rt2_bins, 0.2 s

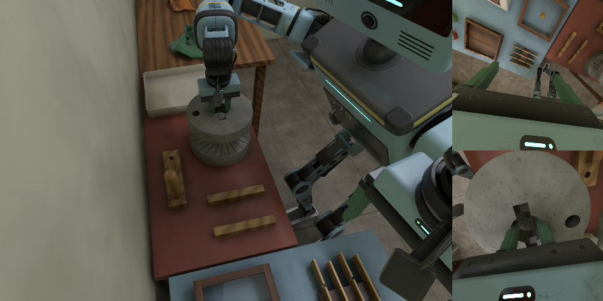R 442 -208 143, 0 0 -100, 98 -21 0, 35. L 474 349 426, 0 0 -100, 0 -100 0, 110. Base. Camera 679 363 751, -25 -56 -79, -91 42 -1

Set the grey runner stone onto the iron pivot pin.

0 128 126 126 128 128 127 125 128 128 128 128 128 128 0 128 128 128
